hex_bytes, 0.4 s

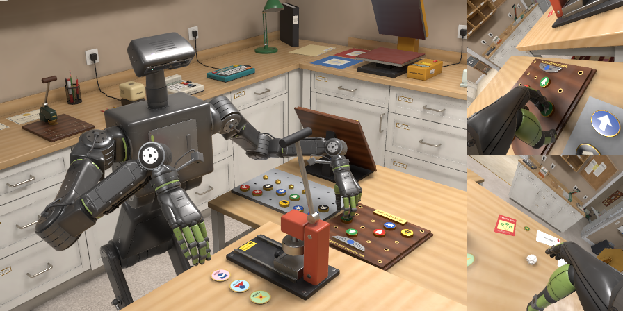R -124 708 1106, 0 100 0, 59 0 -80, 96, tips 15 -12 123, 21 106 124, 4 106 125, -13 107 122, -28 104 102. L 345 978 1718, -1 100 1, -30 -1 95, 45, tips 15 -16 124, 24 -76 125, 6 -76 124, -10 -40 66, -21 -39 59. Base. Camera 1822, -2 40 92, 100 4 0

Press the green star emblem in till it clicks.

8008008008008008000008008008008008008008008008008008008008008008008058037D78008008007637FE8178007F47C38028027CB809800800800800800800800800800
